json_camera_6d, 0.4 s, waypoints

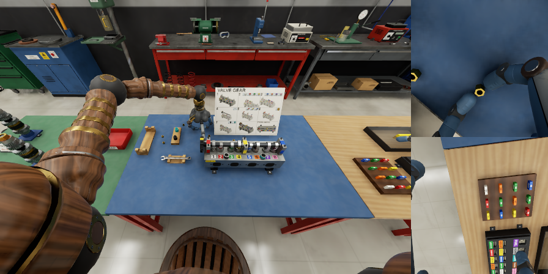R 863 105 479, 0 66 75, 79 -46 41, 195, tips 0 -110 179, 145 0 158, 0 110 179, -145 0 158. L -34 -55 968, 1 66 75, -98 15 -12, 23, tips 0 22 163, 146 0 157, 0 -21 163, -146 0 158. Base. Head 10 48. Camera 687, 0 -66 -75
{"right": {"position": [0.863, 0.105, 0.479], "rotation": [-0.615, -0.589, 0.525, 0.789, -0.461, 0.407], "gripper": 0.195, "thumb": [0.000, -0.110, 0.179], "index": [0.145, 0.000, 0.158], "middle": [0.000, 0.110, 0.179], "ring": [-0.145, 0.000, 0.158]}, "left": {"position": [-0.034, -0.055, 0.968], "rotation": [0.191, 0.734, -0.652, -0.982, 0.147, -0.121], "gripper": 0.023, "thumb": [0.000, 0.022, 0.163], "index": [0.146, 0.000, 0.157], "middle": [0.000, -0.021, 0.163], "ring": [-0.146, 0.000, 0.158]}, "base": [0.000, 0.000, 0.000], "head": [0.176, 0.841]}

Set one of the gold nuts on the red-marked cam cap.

{"right": {"position": [0.863, 0.105, 0.479], "rotation": [-0.621, -0.587, 0.520, 0.784, -0.464, 0.412], "gripper": 0.195, "thumb": [0.000, -0.110, 0.179], "index": [0.145, 0.000, 0.158], "middle": [0.000, 0.109, 0.179], "ring": [-0.146, 0.000, 0.157]}, "left": {"position": [-0.034, -0.054, 0.970], "rotation": [0.174, 0.739, -0.651, -0.985, 0.131, -0.115], "gripper": 0.013, "thumb": [0.000, 0.017, 0.163], "index": [0.146, 0.000, 0.157], "middle": [0.000, -0.015, 0.163], "ring": [-0.145, 0.000, 0.158]}, "base": [0.000, 0.000, 0.000], "head": [0.176, 0.841]}
